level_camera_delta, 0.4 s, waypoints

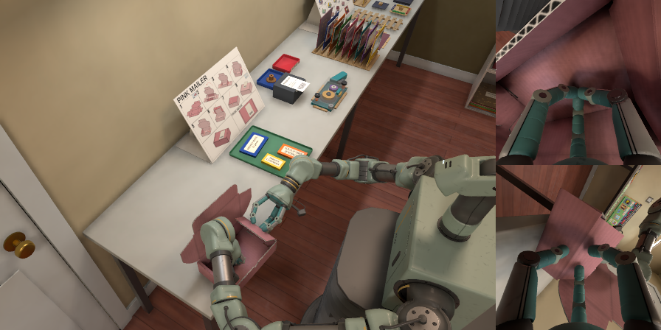R 40 1028 645, -59 37 -71, -23 -93 -29, 35, tips 0 -25 147, 21 13 146, -21 14 147. L -58 1092 544, 10 99 14, -62 17 -76, 0, tips 0 6 141, 6 -4 142, -7 -4 142. Base. Camera 1105, 0 75 66, 100 0 0

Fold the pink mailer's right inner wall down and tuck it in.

R500515500500500499501t500500500i500499500m499496499 L504500501500500499500t500495498i488508493m512508493 B500500500
